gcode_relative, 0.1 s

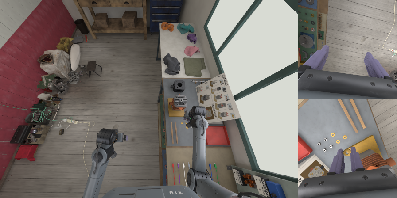R 390 -319 195, 0 0 -100, 39 92 0, 20. L 250 200 288, 0 0 -100, 0 100 0, 94. Base. Head -2 66. Camera 219 -2 1008, 40 -1 -92, -3 -100 0

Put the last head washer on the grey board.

T1 G91 G1 X-7.8 Y-2.0 Z-25.8 A0.0 B0.0 C0.8 S17.3
